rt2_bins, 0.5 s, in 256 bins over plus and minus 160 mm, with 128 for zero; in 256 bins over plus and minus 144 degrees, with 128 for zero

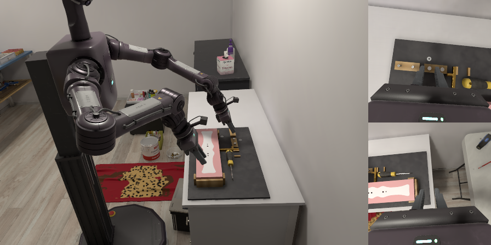R 453 -303 225, 45 -8 -89, -17 -99 0, 26. L 685 91 84, 43 -7 -90, -16 -99 0, 26. Base. Camera 320 -1122 863, 8 86 -50, 99 -13 -7

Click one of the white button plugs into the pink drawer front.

0 128 128 128 128 128 128 195 133 128 111 128 128 128 195 128 128 128
